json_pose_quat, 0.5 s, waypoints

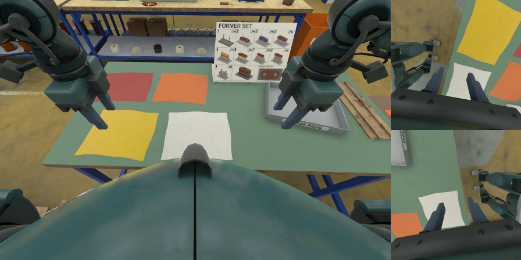R 342 -218 1140, 1 0 -100, -100 -1 -1, 50. L 340 221 1142, 1 1 -100, 100 1 1, 50. Base. Head 0 55. Camera 101 0 1420, 57 0 -82, 0 -100 0
{"right": {"position": [0.342, -0.218, 1.140], "rotation": [0.003, -0.709, 0.705, -0.002], "gripper": 0.050}, "left": {"position": [0.340, 0.221, 1.142], "rotation": [0.000, 0.703, 0.712, 0.004], "gripper": 0.050}, "base": [0.000, 0.000, 0.000], "head": [-0.002, 0.962]}

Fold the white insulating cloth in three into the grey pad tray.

{"right": {"position": [0.467, -0.162, 1.014], "rotation": [0.001, -0.706, 0.708, -0.002]}, "left": {"position": [0.468, 0.145, 1.017], "rotation": [0.002, 0.709, 0.706, 0.003]}, "head": [0.000, 0.961]}
